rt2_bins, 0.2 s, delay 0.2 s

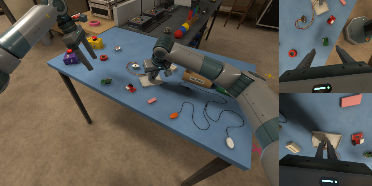R 703 -137 28, 37 6 -93, -16 99 0, 14. L 728 176 142, -2 -29 -96, -100 6 0, 90. Camera 136 -8 531, 67 -7 -74, -10 -99 0

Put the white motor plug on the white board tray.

0 126 127 132 128 128 128 228 128 128 128 128 128 128 75
